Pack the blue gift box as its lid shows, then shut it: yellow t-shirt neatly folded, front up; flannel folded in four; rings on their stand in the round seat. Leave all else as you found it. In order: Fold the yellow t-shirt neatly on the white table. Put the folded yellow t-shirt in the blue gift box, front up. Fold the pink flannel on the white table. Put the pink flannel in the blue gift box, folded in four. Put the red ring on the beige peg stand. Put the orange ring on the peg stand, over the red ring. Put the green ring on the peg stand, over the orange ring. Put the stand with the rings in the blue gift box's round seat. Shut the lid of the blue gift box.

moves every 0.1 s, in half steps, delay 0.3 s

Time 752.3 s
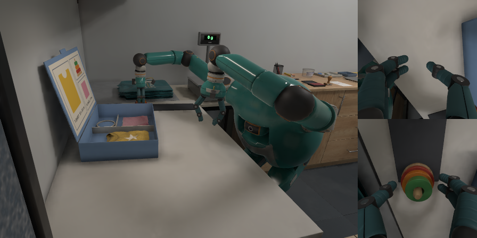C524 R451609559500600500517500402083t500449645i512550647m488549647e516552595 L531584446492600497403493523035t500527645i512474646m488474646e576546388

R500510500
R500510500
R500508500
R500504500
hold
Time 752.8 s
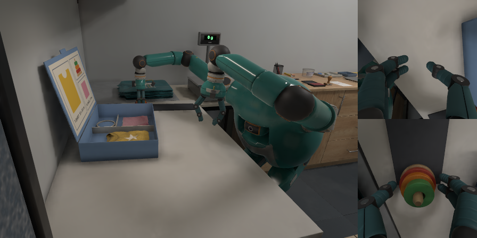C524 R451613559501600500517500402083t500449645i512550647m488549647e516553594 L531584446492600497403493523035t500527645i512474646m488474646e576546388

hold
R500500500t500510500i500492500m500492500
Rt500514500i500488500m500488500
Ri500488500m500488500
Rt500499500i500495500m500495500
Rt500502500i500498500m500498500
Rt500510498i500495499m500495499
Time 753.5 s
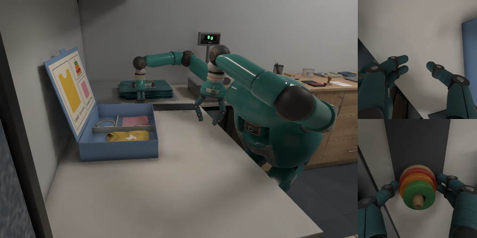C524 R451613559501600500517500402069t500457645i512544647m488543647e516553594 L531584446492600497403493523035t500527645i512474646m488474646e576546388

Rt500517498i500490499m500490499
Rt500516498i500489499m500489499
Rt500517497i500486498m500487498
Rm500486498
hold
hold
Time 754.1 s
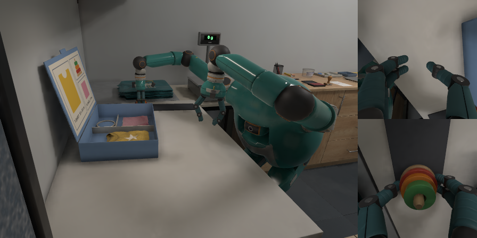C524 R451613560501600500517500402063t500461645i512540647m488540646e516553594 L531584446492600497403493523035t500527645i512474646m488474646e576546388

hold
hold
Rt500508499i500493500m500493500
Rt500501500i500500501m500500501
Rt500499500i500501500m500501500
Rt500497500i500502500m500502500
Ri500502500m500502500
Ri500502500m500502500
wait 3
R500502500
hold
R500504500
hold
R500500500
hold
hold
Rt500499500i500499500
hold
Rt500499500
Rt500504500i500496500m500496500
Rt500505500i500495500m500495500
R500500500501500502500t500505500i500495500
Rt500501500i500500499m500499500
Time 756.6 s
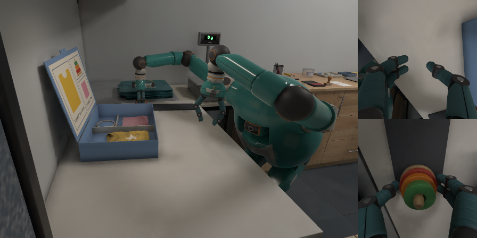C524 R451613559501600500517500402069t500457645i512543647m488543647e516553594 L531584446492600497403493523035t500527645i512474646m488474646e576546388

Rt500506499i500496499m500496499
Rt500512498i500491499m500491499
Rt500517498i500487499m500487499
Rt500516498m500488499
Rt500517497i500486498m500487498
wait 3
R500498500
R500496500
R500494500
R500492500
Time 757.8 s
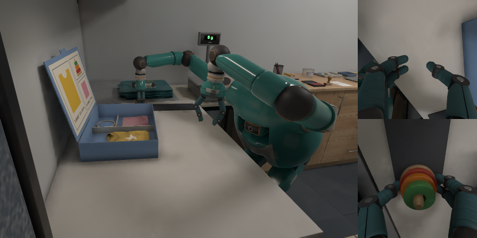C524 R451613559500600500517500402062t500461645i512540646m488540646e516552595 L531584446492600497403493523035t500527645i512474646m488474646e576546388

R500492500
R500494500
R500494500
R500494500
hold
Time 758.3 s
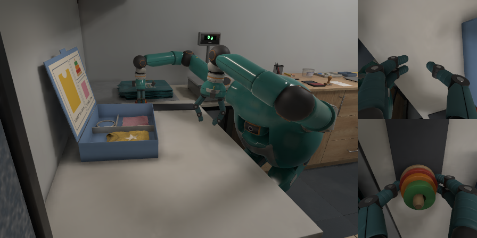C524 R451612559500600500517500402062t500461645i512540646m488540646e516552595 L531584446492600497403493523035t500527645i512474646m488474646e576546388

R500498500
R500498500
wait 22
R500488500
R499476498499500498500
R496462497
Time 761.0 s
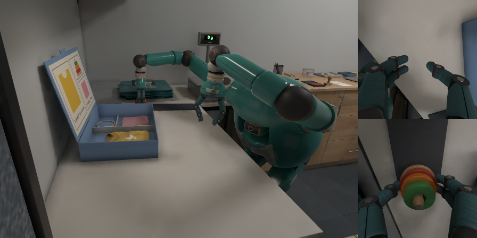C524 R451611559500600500517500402062t500461645i512540646m488540646e516552595 L531584446492600497403493523035t500527645i512474646m488474646e576546388

R495456498
R494458497
R492462493
R487466489
R484468479
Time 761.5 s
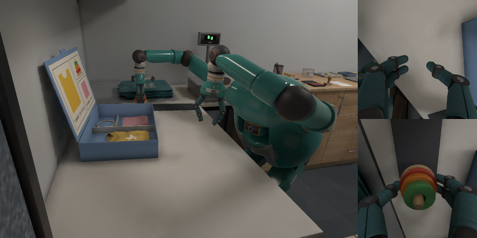C524 R450603559501600500517500402062t500461645i512540646m488540646e515552594 L531584446492600497403493523035t500527645i512474646m488474646e576546388

R479472470
R476474463
R475480461
R475484459
R476492460
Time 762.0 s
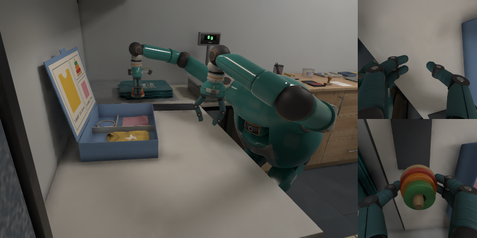C524 R447594555501600500517500402062t500461645i512540646m488540646e509554589 L531584446492600497403493523035t500527645i512474646m488474646e576546388

R479496461
R479498461
R480498459
R482498458499500503500
R482498458
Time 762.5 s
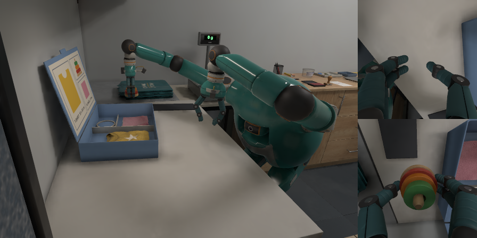C524 R440591544501600500517500401062t500461645i512540646m488540646e499558580 L531584446492600497403493523035t500527645i512474646m488474646e576546388

R482498458
R482498458
R482498458
R483500457
R483500457e481496456
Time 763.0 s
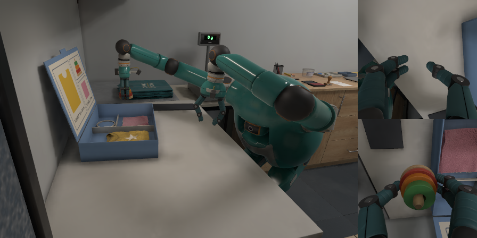C524 R434591532500600499517499402062t500461645i512540646m488540646e491561568 L531584446492600497403493523035t500527645i512474646m488474646e576546388

R482500458
R481498456
R480498459
R480498459
R480500459
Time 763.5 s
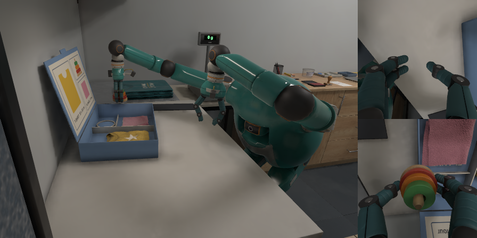C524 R430590521500600499517499401062t500461645i512540646m488540646e487562558 L531584446492600497403493523035t500527645i512474646m488474646e576546388

R478504455
R475506454
R476508456
R478510460501500502500
R482514467
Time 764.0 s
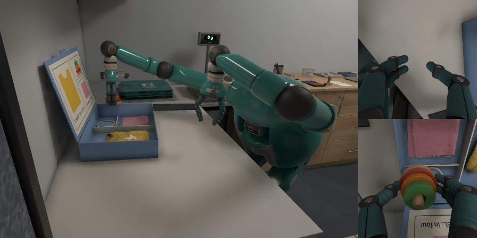C524 R424591510501600499517499401062t500461645i512540646m488540646e484561543 L531584446492600497403493523035t500527645i512474646m488474646e576546388

R486518474
R490528481
R492536486
R495536491
R497528495
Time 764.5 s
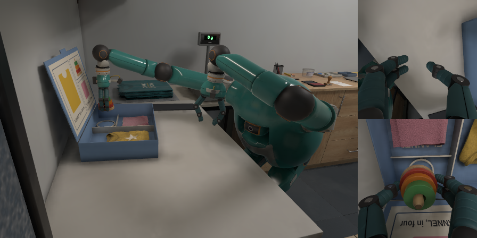C524 R419595500500600499517499401062t500461645i512540646m488540646e483560528 L531584446492600497403493523035t500527645i512474646m488474646e576546388

R499514498
R500504500
hold
Ri500487499
hold
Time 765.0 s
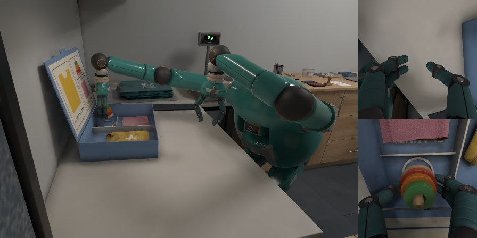C524 R417602497500600500517500401062t500461645i512540646m488540646e483564527 L531584446492600497403493523035t500527645i512474646m488474646e576546388

R500502500
R503506501
R503512501
R503514501
R502516499
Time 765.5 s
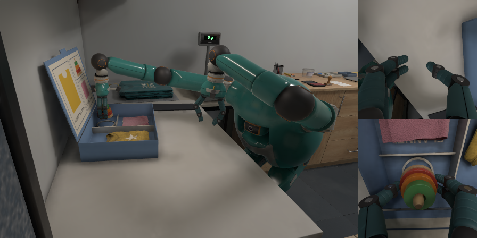C524 R417603497500600499517499402062t500461645i512540647m488540646e483565528 L531584446492600497403493523035t500527645i512474646m488474646e576546387

R500516500502500499500
R500516500
R502516499
R500514500
R500508500
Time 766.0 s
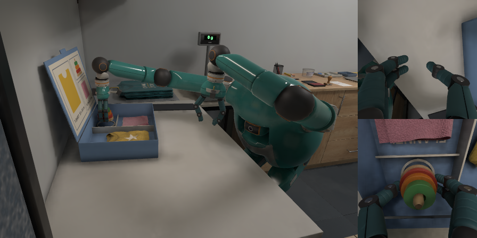C524 R418607497500600500517500401062t500461645i512540647m488540646e482567530 L531584446492600497403493523035t500527645i512474646m488474646e576546387

R500504500
hold
hold
hold
hold
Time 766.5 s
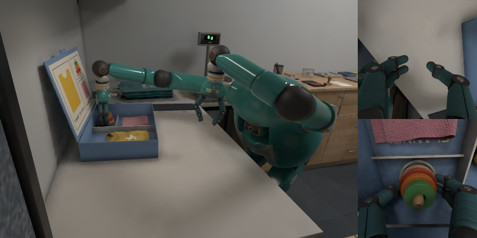C524 R418610497500600500517500401062t500461645i512540647m488540646e482569531 L531584446492600497403493523035t500527645i512474646m488474646e576546388

R500502500
R500504500
R500506500
R500504500
R500504500
R500504500
R500504500
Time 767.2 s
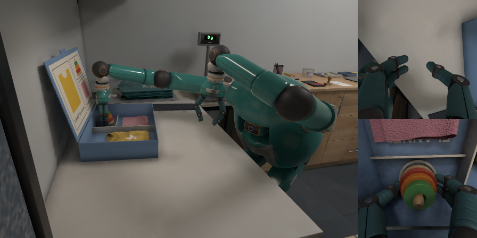C524 R418611498500600500517500402062t500461645i512540647m488540646e482570531 L531584446492600497403493523035t500527645i512474646m488474646e576546388

R500504500
R500504500498498501500
R500504500
R500506500500500500500
R500506500
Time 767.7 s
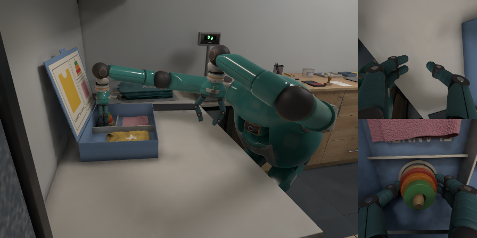C524 R418612497500600500517500402062t500461645i512540647m488540646e482570531 L531584446492600497403493523035t500527645i512474646m488474646e576546388

R500500500500500500500
hold
hold
hold
hold
hold
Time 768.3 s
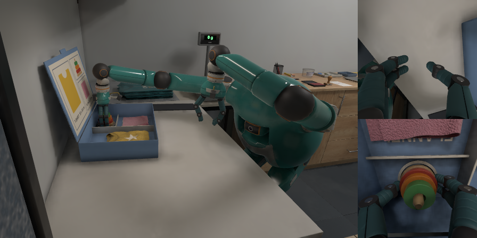C524 R418613497500600499518499402062t500461645i512540647m488540646e482571532 L531584446492600497403493523035t500527645i512474646m488474646e576546388

Rt500514497i500490499m500490499
Rt500505500i500496500m500496500
Rt500499500i500501500m500501500
Rt500498500i500502500m500502500
Rt500498500i500504500m500503500
Rt500496500i500505500m500504500
Rt500493500i500506500m500506500
Ri500504500
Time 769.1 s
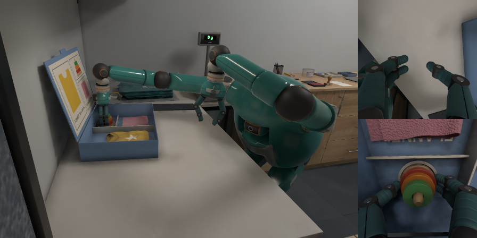C524 R418613497500600499518499402067t500458645i512542647m488542647e482571532 L531584446492600497403493523035t500527645i512474646m488474646e576546388

hold
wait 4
R500498500
R500496500
hold
hold
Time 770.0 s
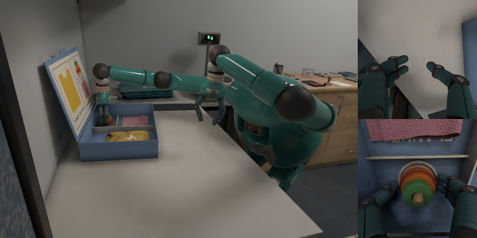C524 R418613497500600500518500402079t500452645i512547647m488547647e482571532 L531584446492600497403493523035t500527645i512474646m488474646e576546388

hold
R500486500
R502468499499500503500
R503452501500500504500
R504442503499502507500
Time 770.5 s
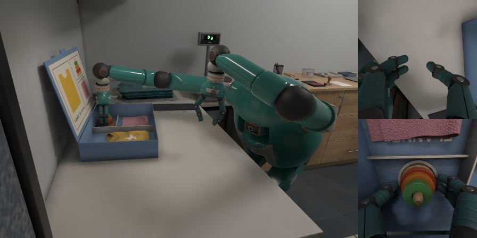C524 R418612497500600500518500402079t500452645i512547647m488547647e482571532 L531584446492600497403493523035t500527645i512474646m488474646e576546388

R504442500498506508500
R508446498497510511500
R512452498496516514500
R520458498492520515500
R523462497491522516500
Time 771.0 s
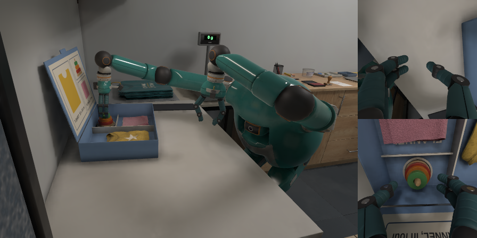C524 R419598497494600498515499401079t500452645i512547647m488547647e482565534 L531584446492600497403493523035t500527645i512474646m488474646e576546388

R526464493491524516500
R524466489491524516500
R519466492491524516500
R511466492488524516500e506490524
R508466489484522513500e505490518
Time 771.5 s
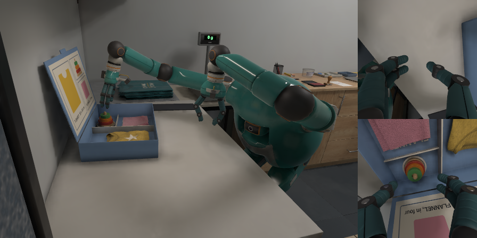C524 R424586496476597495493493400079t500452645i512547647m488547647e484564547 L531584446492600497403493523035t500527645i512474646m488474646e576546387

R506466490484522513500e508488519
R505468488484522513500e504496512
R504466486483522514500e503496510
R505466488482522512500
R505468488482522512500
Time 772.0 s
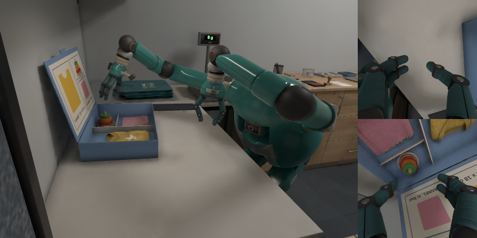C524 R426578493462592490476480405079t500451645i512547647m488547647e485561552 L531585446492600497403493523035t500527645i512474646m488474646e576546387

R504470486483522514500
R503470485484522513500
R503468485484522513500
R505466484483522514500
R505468484483522514500
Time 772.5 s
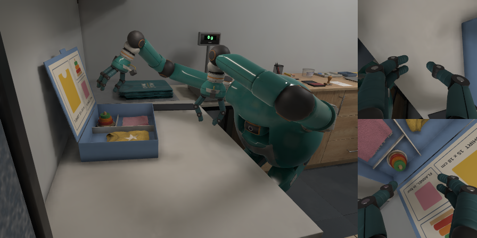C524 R427569490448584485461461417079t500451645i512547647m488547647e486560554 L531584446492600497403493523035t500527645i512474646m488474646e576546388

R504468482483522514500
R504466482483522514500
R502464483482520512500
R499464482481520510500
R497464481478518510500
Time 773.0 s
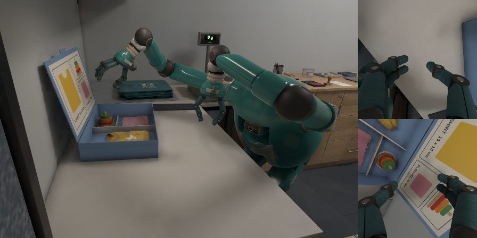C524 R428559485434574485451443434079t500451645i512547647m488547647e486559552 L531584446492600497403493523035t500527645i512474646m488474646e576546387

R496464480476518511500
R491464480477518512500
R488464477479518511500e499490478
R485462476478518510500
R484460475476518511500
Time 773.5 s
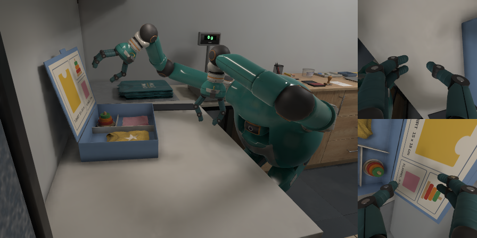C524 R427549480424563484448426457079t500451645i512547647m488547647e485558547 L531584446492600497403493523035t500527645i512474646m488474646e576546388

R482460476477518512500
R482462476479518511500
R484470479482514510500
R490478485488510507500
R494488494493506504500
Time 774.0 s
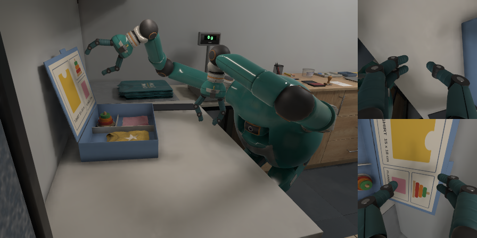C524 R422538474416552486451415483079t500451645i512547647m488547647e484556539 L531584446492600497403493523035t500527645i512474646m488474646e576546388

hold
R499500498
hold
R500500500
R493500499
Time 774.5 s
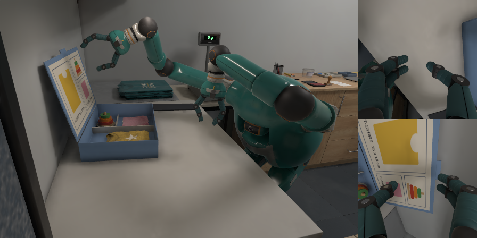C524 R420534471413547487453412493079t500451645i512547647m488547647e485555534 L531584446492600497403493524035t500527645i512474646m488474646e576546388

R486500499
R478500496
R472500495
R469500494
R469498494500498500500
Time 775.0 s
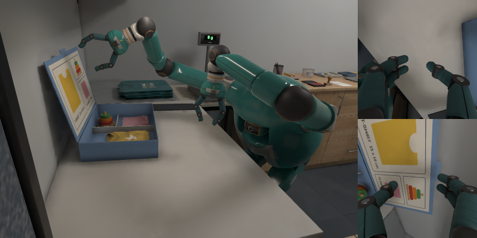C524 R418534471413547487453412493079t500451645i512547647m488547647e485555533 L531584446492600497403493523035t500527645i512474646m488474646e576546388

R469498494
R468498495
R469500494
R469500494
R469500494
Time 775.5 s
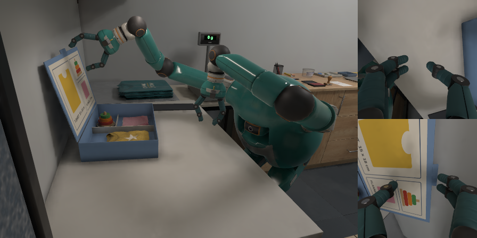C524 R409534469413548487453412493079t500451645i512547647m488547647e485554528 L531584446492600497403493523035t500527645i512474646m488474646e576546388

R469500494
R476498497
R485498497
R492500498
hold
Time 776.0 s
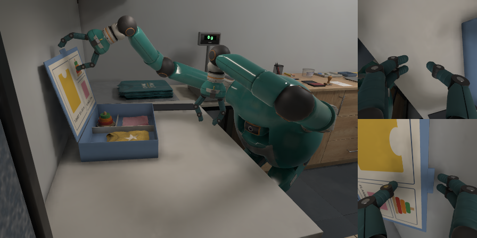C524 R401534468413548487453412492079t500451645i512547647m488547647e486553524 L531584446492600497403493523035t500527645i512474646m488474646e576546388

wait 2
R498502501
R494504501499500503500
R492506502
R494508501
R497508499
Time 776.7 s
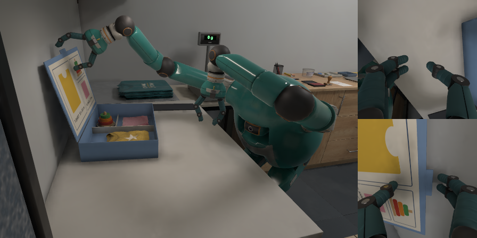C524 R399534467413547486453412493079t500451645i512547647m488547647e486553522 L531584446492600497403493523035t500527645i512474646m488474646e576546388

R500508500
R500510500
R500512500
R500510500e499498510
R503508501e499500510
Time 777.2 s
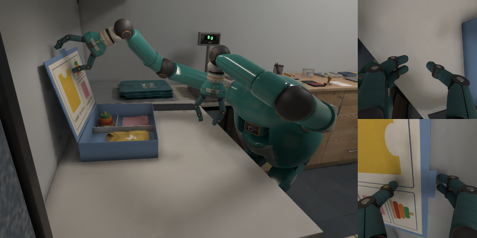C524 R398536467412546486454411493079t500451645i512547647m488547647e485554523 L531584446492600497403493523035t500527645i512474646m488474646e576546388

R505508502499500498500
R504512503
R505506502
R508506502
R506506503
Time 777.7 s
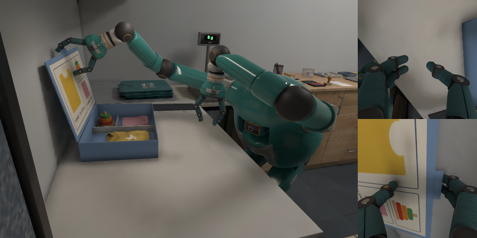C524 R399539468413547486454412493079t500451645i512548647m488547647e485555525 L531584446492600497403493523035t500527645i512474646m488474646e576546388

hold
hold
hold
R504496500501500497500t500509500
R512492501502502495500t500513500
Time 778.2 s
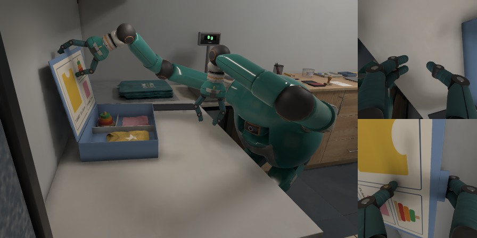C524 R400540468413547486454412493080t500451645i512548646m488548646e484556527 L531584446492600497403493523035t500527645i512474646m488474646e576546388

R519488501502502495500
R522486504502500495500t500511500
R523486506t500504500i500499500m500499500
R523488506501500497500t500503499i500494500m500494500
R524490503500500496500t500503500i500497500m500497500
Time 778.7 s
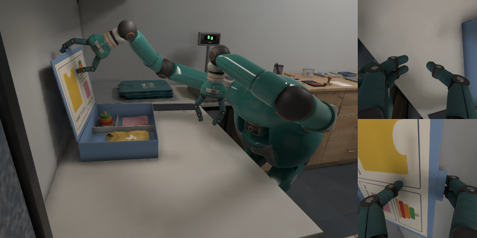C524 R403539468414550487451413493067t500463645i512548647m488548647e485555526 L531584446492600497403493523035t500527645i512474646m488474646e576546388

R524490503500500496500t500505500i500490500m500490500
R525490505502500495500i500488500m500488500
R525492505t500503500i500488500m500488500
R524492503500500496500i500488500m500488500
R524494503500500496500t500505499i500498499m500498499
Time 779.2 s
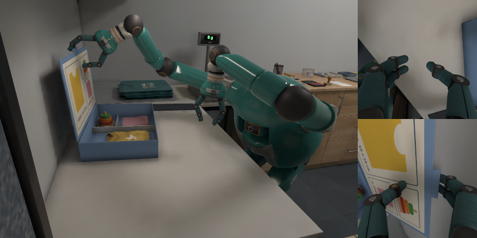C524 R410535470417554488447416492050t500471645i512539647m488538647e485553527 L531584446492600497403493523035t500527645i512474646m488474646e576546388

R525494505502500495500t500511498i500494499m500494499
R525496505t500501500i500499500m500499500
R527498504500500496500t500503500i500494500m500494500
R527502504500500496500t500494502i500498501m500498501
R522502504t500495501
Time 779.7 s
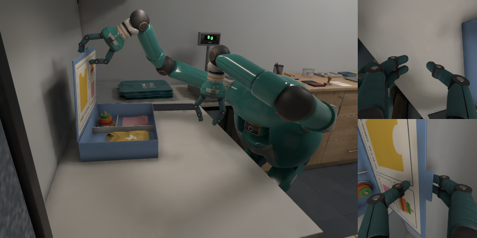C524 R417534471419557488444418491033t500479644i512529646m488529646e486552528 L531584446492600497403493523035t500527645i512474646m488474646e576546388

R518502504501500497500
R510500501501500497500
hold
hold
hold
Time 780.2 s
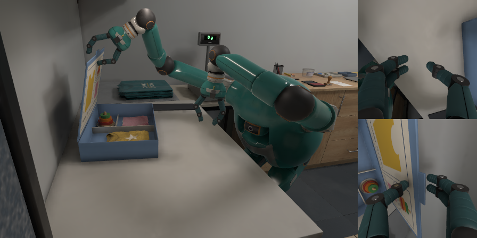C524 R423534472420559488442419491036t500473646i512526647m488526647e486552530 L531584446492600497403493523035t500527645i512474646m488474646e576546388

R507502501e500494504
R514502501
R522504504501500497500
R528508505
R533510507500500496500
R535510506500500496500
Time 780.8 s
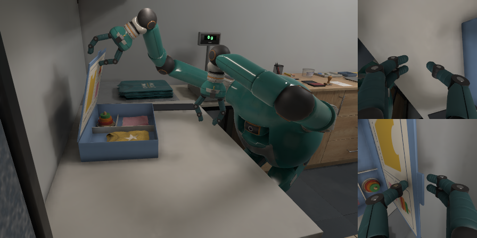C524 R425534472420559488442419491037t500473646i512526647m488526647e486551531 L531584446492600497403493523035t500527645i512474646m488474646e576546388

R537510505502500495500
R537514505502500495500e502494517
R535516506502500495500e504488525
R536516508500500496500e504488525
R535518506500500496500e504492525
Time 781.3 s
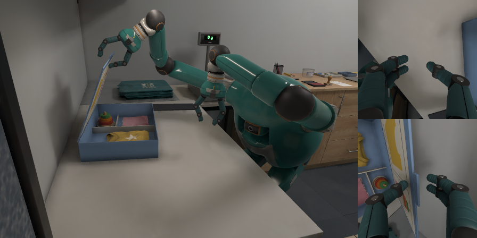C524 R434537473422562488439421491037t500472646i512526647m488526647e485552533 L531584446492600497403493523035t500527645i512474646m488474646e576546388

R534520504502500495500e506488524
R535520506502500495500e507486521
R535522506502500495500e506488519
R532524505500500496500e507488521
R532524505500500496500e508488523
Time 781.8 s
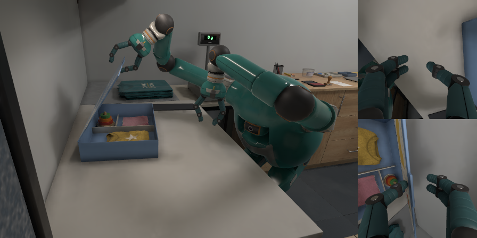C524 R443542475425565489436424490037t500472646i512526647m488526647e486549540 L531584446492600497403493523035t500527645i512474646m488474646e576546387

R531526506502500495500e507490521
R530528504502500495500e507490517
R530528504500500496500e508490519
R530530504499500494500t500501500
R528530505501500493500
